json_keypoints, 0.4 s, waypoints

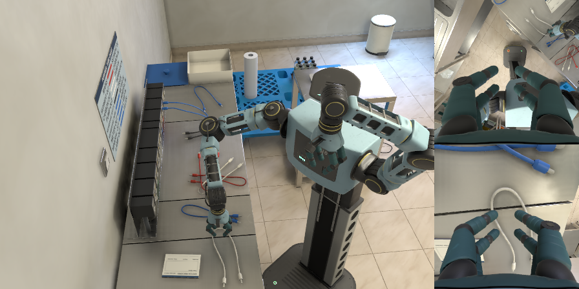R 431 -205 933, -1 -1 -100, -72 70 0, 26, tips 19 -21 131, 19 21 131, -19 21 131, -19 -21 131. L 316 158 1500, 0 0 -100, 0 -100 0, 26, tips 19 21 131, 19 -21 131, -19 -21 131, -19 21 131. Base. Camera 1058 599 2325, -47 -58 -67, -75 66 -6
{"right": {"points": [431.7, -203.7, 1052.9, 447.4, -220.5, 932.9, 414.6, -188.7, 932.9], "thumb": [18.7, -21.3, 131.3], "index": [18.6, 20.6, 131.4], "middle": [-18.6, 21.1, 131.2], "ring": [-18.6, -21.0, 131.2]}, "left": {"points": [316.6, 158.1, 1619.9, 316.4, 135.1, 1499.9, 316.4, 180.6, 1499.8], "thumb": [18.6, 20.8, 130.9], "index": [18.6, -21.0, 131.2], "middle": [-18.6, -21.0, 131.2], "ring": [-18.6, 21.0, 131.2]}, "base": [0.0, 0.0, 0.000]}

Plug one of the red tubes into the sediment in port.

{"right": {"points": [430.7, -205.8, 1053.0, 446.6, -222.4, 933.0, 413.7, -190.5, 932.9], "thumb": [18.7, -21.4, 131.3], "index": [18.6, 20.1, 131.5], "middle": [-18.6, 20.5, 131.5], "ring": [-18.6, -21.1, 131.1]}, "left": {"points": [314.9, 155.3, 1620.5, 314.8, 132.5, 1500.5, 314.8, 178.0, 1500.5], "thumb": [18.6, 20.8, 131.6], "index": [18.6, -21.4, 131.3], "middle": [-18.6, -21.4, 131.3], "ring": [-18.6, 21.4, 131.3]}, "base": [-74.0, -97.3, -0.001]}
